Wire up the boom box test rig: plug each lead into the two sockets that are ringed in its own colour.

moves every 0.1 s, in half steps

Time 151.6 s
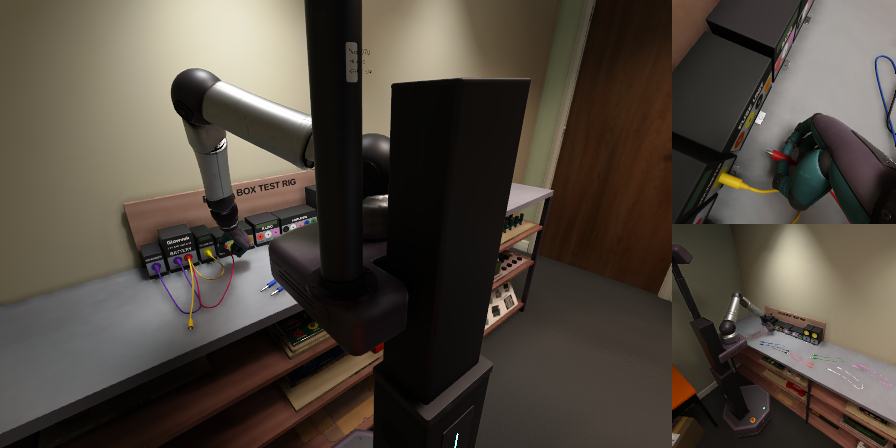C523 R403620476445583502572547552000t518537606i519556608m507546562r490543556l478542551e435498404

Rt503523483i505477482l501500500
Rt503520487i505480486m500500499r500501498l500500499
Rt502516490i504484489m500500498l500501498
Rt502513493i503487492m500500499l500500499
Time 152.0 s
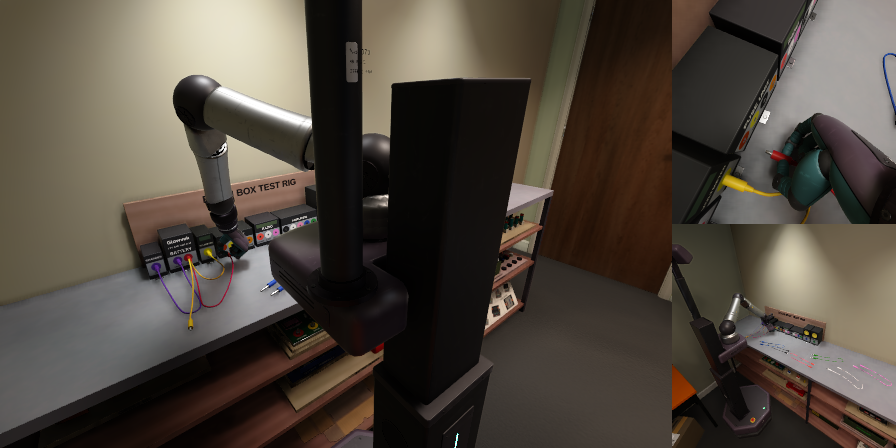C523 R402621477444583501571547552000t518536606i519556608m507546561r490544554l477543549e435500404

Rm500500501r499500500
R498498506
R494496515
R487496524499502498500t501513492r500500501l501499501
R484496529
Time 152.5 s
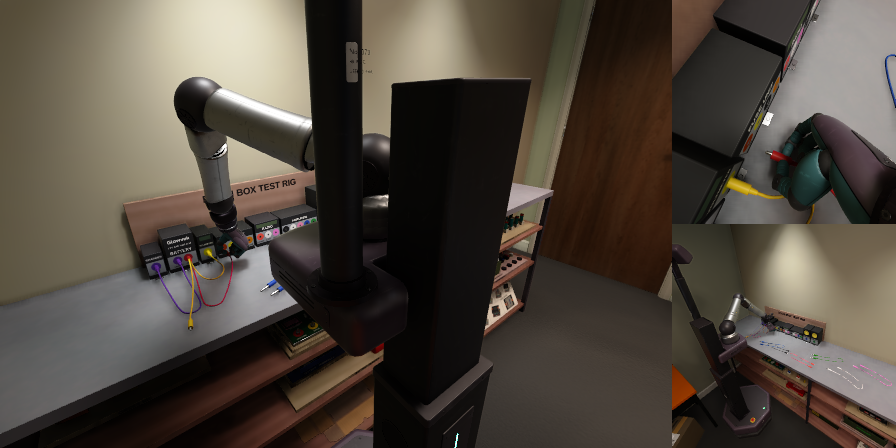C523 R401621479445583501572547552000t518536606i519556608m507546562r489544555l477542550e434501405

R487496525
R494496515498500499500
hold
hold
